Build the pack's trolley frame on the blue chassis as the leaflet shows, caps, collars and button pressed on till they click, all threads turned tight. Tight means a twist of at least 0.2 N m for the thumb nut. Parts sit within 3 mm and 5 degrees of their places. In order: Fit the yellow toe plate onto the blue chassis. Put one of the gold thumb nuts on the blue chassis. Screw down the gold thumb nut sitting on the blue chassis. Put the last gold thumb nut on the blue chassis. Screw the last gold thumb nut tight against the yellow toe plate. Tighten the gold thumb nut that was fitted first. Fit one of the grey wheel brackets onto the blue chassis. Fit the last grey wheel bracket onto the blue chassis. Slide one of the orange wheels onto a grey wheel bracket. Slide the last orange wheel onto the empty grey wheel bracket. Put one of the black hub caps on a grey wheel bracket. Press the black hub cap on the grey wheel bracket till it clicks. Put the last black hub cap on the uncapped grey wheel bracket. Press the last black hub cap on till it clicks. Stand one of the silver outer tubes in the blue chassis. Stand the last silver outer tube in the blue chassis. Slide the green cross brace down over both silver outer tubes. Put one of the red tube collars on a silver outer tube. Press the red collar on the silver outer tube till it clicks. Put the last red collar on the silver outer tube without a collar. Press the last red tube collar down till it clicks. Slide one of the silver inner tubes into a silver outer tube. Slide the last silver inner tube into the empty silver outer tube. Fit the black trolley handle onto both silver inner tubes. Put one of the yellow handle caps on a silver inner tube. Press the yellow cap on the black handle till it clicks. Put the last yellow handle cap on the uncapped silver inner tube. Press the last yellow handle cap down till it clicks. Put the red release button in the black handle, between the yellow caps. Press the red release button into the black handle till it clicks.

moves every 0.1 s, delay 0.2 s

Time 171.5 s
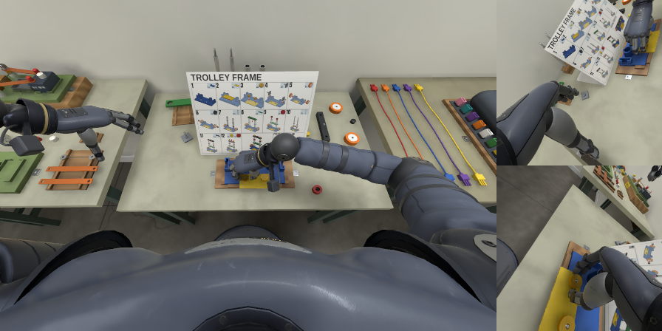C563 R496642310501600500400501508032t515526624i524568626m506578626r490540566l479539559e597595291 L411597316500600500436500423096t515512623i521394624m504394625r487393622l472396602e360547226 E500563

R501500500500499500500t500498500i500501500r500500501
Rm500494501l500500501
Rm500488500
Rt501510498i500495499m500496498r500500498l501500499
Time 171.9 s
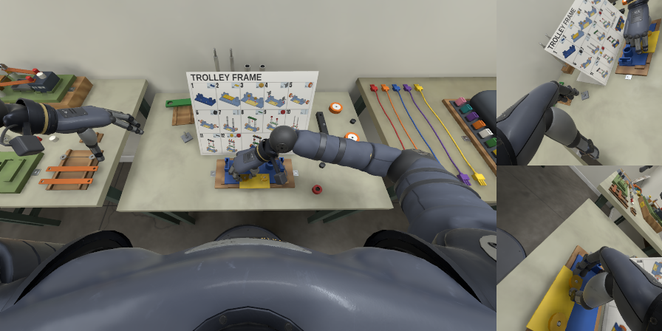C563 R496642310500600500400500492027t515527624i523567625m507572625r490540566l478539560e596593294 L411597316500600500436500423096t515512623i521394624m504394625r487393622l472396602e360547227 E500563

Rt500501500i500499500m500498499r500500499
Rt500503500i500496500m500499499
Rt501507498i499496499m500494499
Rt502520494i499490497m499489496r500500497l500500498
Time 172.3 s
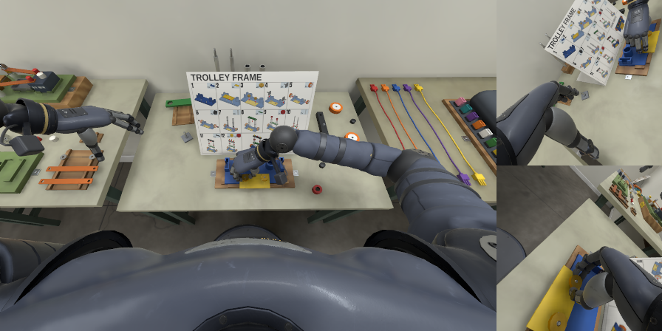C563 R496642310500600500400500492022t515529624i524566625m506565625r490540566l479539559e596593294 L411598316500600500436500423096t515512623i521394624m504394625r487393622l472396602e360547227 E500563

Rt503530487i498485494m499484493
Rr500500497l501500497
R500500500500506500500t504530488i498485495m499484494r500500497
R500500499500513500500t505529488l501501498
R500500499500516500500r500500497l500500498
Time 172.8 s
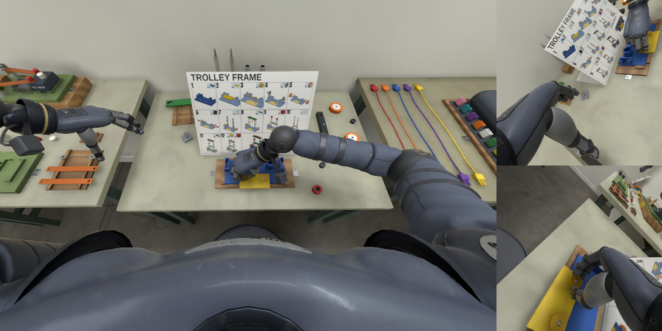C563 R496642310500600500400500493017t514531623i524564625m506563624r490540563l479539557e596593294 L411598316500600500436500423096t515512623i521394624m504394625r487393622l472396602e360547227 E500563

R500500500500517500500m500485493r500500497l500500498
R500500500500517500500
R500500500500517500500r500501497l500501498
R500500500500517500500
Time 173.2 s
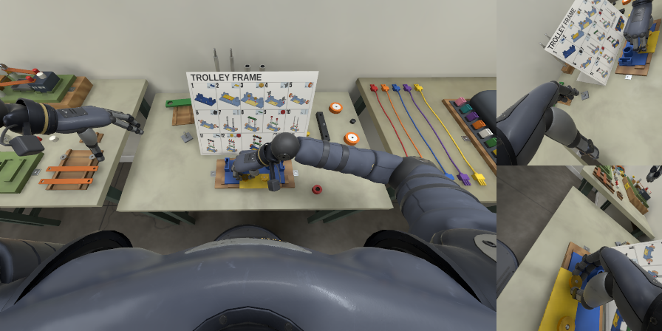C563 R496642310500600500401500516017t513531623i524563625m505562625r490540559l479539554e598596291 L411598316500600500436500423096t515512623i521394624m504394625r487393622l472396602e360547227 E500563

R500500500500518500500
R500500500500518500500t509530487m500484492r499501499l500501499
R500500501500517500500
R500500500500517499500
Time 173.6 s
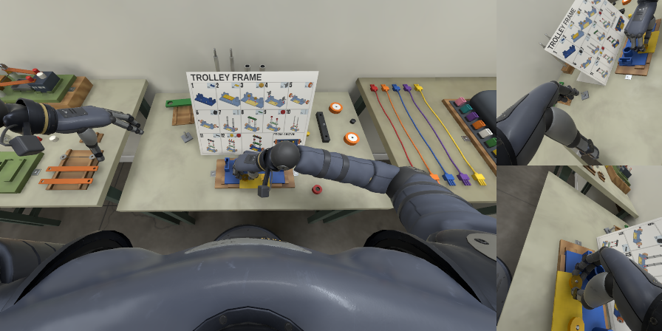C563 R496642310500600500409500541017t511531623i524563625m506563625r490541557l479540552e597600286 L411597316500600500436500423096t515512623i521394624m504394625r487393622l472396602e360547227 E500563

R500500500500517499500t511530487r500501499l500501499
R500500500501512500500
hold
R500500501500501500500
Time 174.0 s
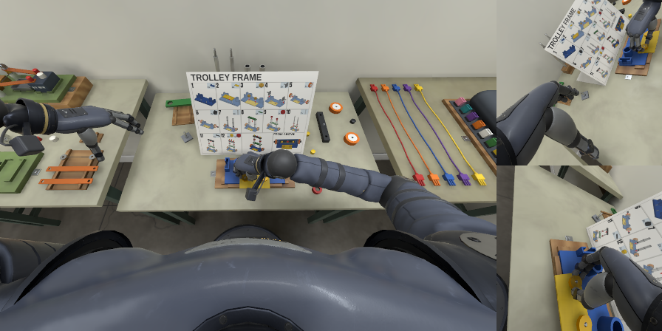C563 R496642310500600499420501560017t511531623i525562625m508563625r490542557l478541552e594606282 L411597316500600500436500423096t515512623i521394624m504394625r487393622l472396602e360547227 E500563

Rt513531487m497482492r500501500
Rt512527489i497489496m497485493
Rt505512497i499495499m499494498
Rt499500500i500501500m501500500r500499500
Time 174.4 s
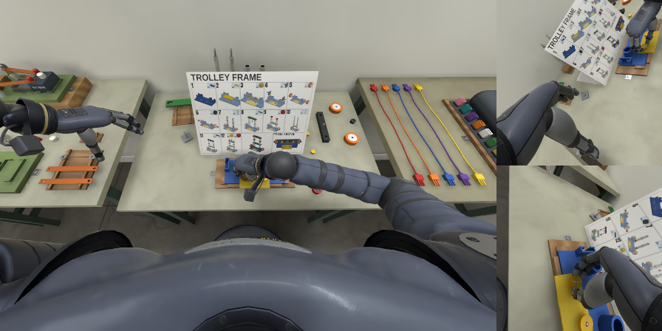C563 R496642310500600500422500563017t511531623i525562625m507563625r490543556l478542551e594607282 L411597316500600500436500423096t515512623i521394624m504394625r487393622l472396602e360547227 E500563

Rt499499500i500502500m501502500
Rt500498500i500503500m501503500
Rt500497500i500504500m501504500
Rt502495500i500505500m500506500r500500503l500499503
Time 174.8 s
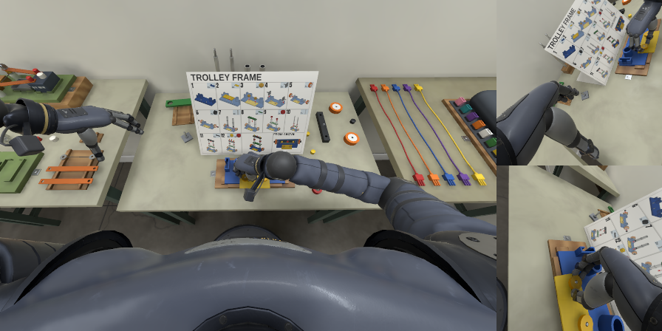C563 R496642310500600500422500563021t510528624i525564625m508564625r490542556l478542551e594607282 L411597316500600500436500423096t515512623i521394624m504394625r487393622l472396602e360547227 E500563

Rt503496500i499503500m499506500r500499503
Rt504498500m499507500r500499507l501498506
Ri499501501m498507501l500499503
Rm498507501l500500503
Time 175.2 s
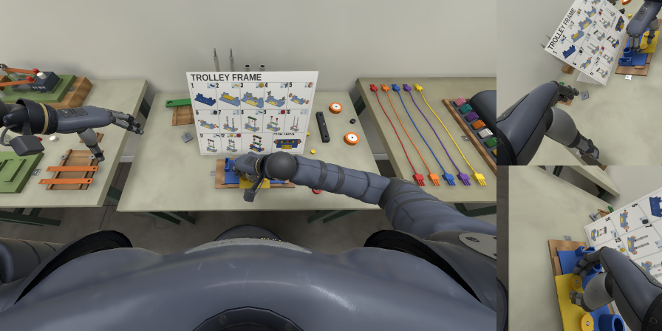C563 R496642310500600500423500563029t513524624i524569625m508567625r490541559l478541553e594607282 L411597316500600500436500423096t515512623i521394624m504394625r487393622l472396602e360547227 E500563

Rm497507501r500500502l500500502
R501500503t500500501r500500502
Rm497507502r500500502
Rl501500501
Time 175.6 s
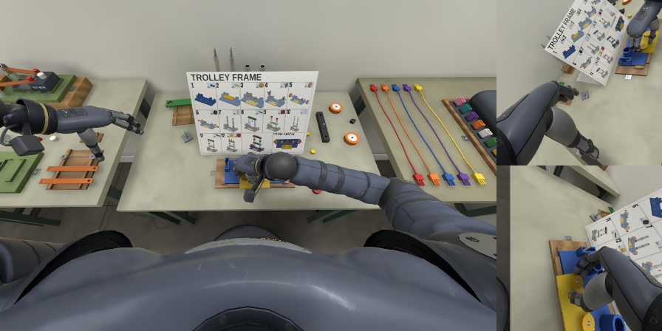C563 R496642309500600500422500563030t515524624i523570626m507568624r490541564l478540558e594607282 L411597316500600500436500423096t515512623i521394624m504394625r487393622l472396602e360547227 E500563

Rm498507502
R501494504m498506501
R501485504l500499501e499493510
R501480503
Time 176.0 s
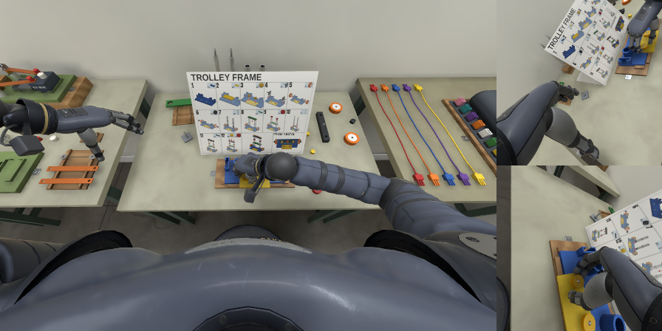C563 R496642309500600500422500563032t515524625i523570626m506571626r490541566l479540559e594607282 L411597316500600500436500423096t515512623i521394624m504394625r487393622l472396602e360547227 E500563

R500481502
R500487500m502497500
Rm502495499
Rm502495499
